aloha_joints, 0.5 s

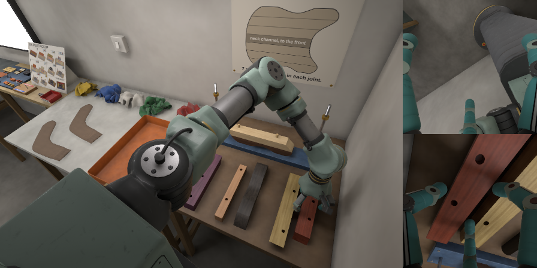R joints 102 87 120 99 82 56 -30, -166 -584 42, 0 0 -100, 99 13 0, 71, tips 0 -44 147, 38 22 147, -38 22 146. L joints 128 40 -82 112 -100 136 -61, 340 176 532, 0 0 -100, 0 -100 0, 142, tips 0 82 147, 71 -41 147, -71 -41 147. Torso joints 478. Base. Camera -165 -105 787, 49 -52 -70, -80 -59 -11
[2.236, 0.707, -1.432, 1.962, -1.746, 2.371, -1.057, 1.00, 0.000, 0.082, 0.147, 0.071, -0.041, 0.147, -0.071, -0.041, 0.147, 1.783, 1.517, 2.102, 1.724, 1.433, 0.982, -0.531, 0.50, 0.000, -0.044, 0.147, 0.038, 0.022, 0.147, -0.038, 0.022, 0.146, 0.478, 0.000, 0.000, 0.000]

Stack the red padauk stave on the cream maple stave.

[2.236, 0.706, -1.433, 1.961, -1.747, 2.371, -1.058, 1.00, 0.000, 0.082, 0.147, 0.071, -0.041, 0.147, -0.071, -0.041, 0.147, 1.809, 1.550, 2.133, 1.697, 1.452, 0.909, -0.521, 0.39, 0.000, -0.039, 0.146, 0.032, 0.018, 0.146, -0.033, 0.019, 0.145, 0.478, 0.000, 0.000, 0.000]
